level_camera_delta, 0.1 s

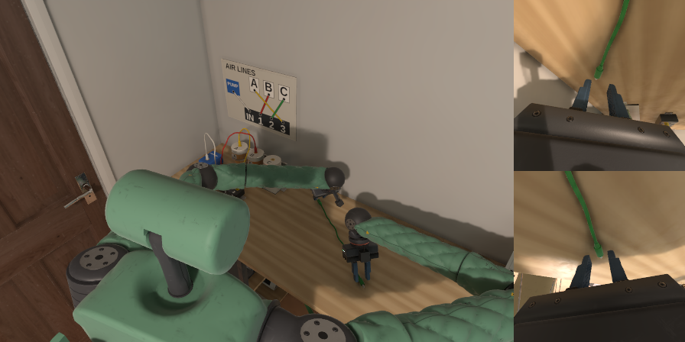R 298 1062 737, 6 90 -43, 99 0 15, 31. L 208 1045 1142, -15 87 48, -96 0 -29, 30. Base. Camera 1094, -4 61 79, 100 6 0

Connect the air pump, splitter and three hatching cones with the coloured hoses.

R500510501500498500500 L503522502500506500500 B500500500
